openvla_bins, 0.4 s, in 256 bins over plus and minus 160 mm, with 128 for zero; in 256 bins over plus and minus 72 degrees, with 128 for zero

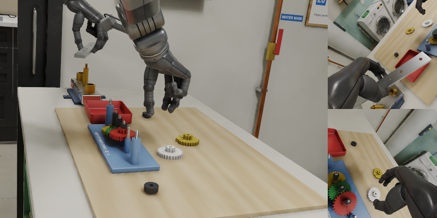R -9 -3 870, -10 95 28, 62 -16 76, 43, tips 15 18 124, 24 76 125, 6 75 125, -10 39 64, -21 39 58. L -214 -176 1152, -10 96 28, -99 -10 -4, 23, tips 16 -27 124, 24 -64 125, 6 -65 125, -10 -43 56, -22 -42 51. Base. Camera 355, 10 -96 -28

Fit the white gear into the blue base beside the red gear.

145 152 135 127 129 129 114 128 128 128 128 128 128 128 128 128 128 129 128 128 128 129 129 128 128 128 128 128 20 128 128 128 128 128 128 128 128 128 128 128 128 128 128 128 128 128 128
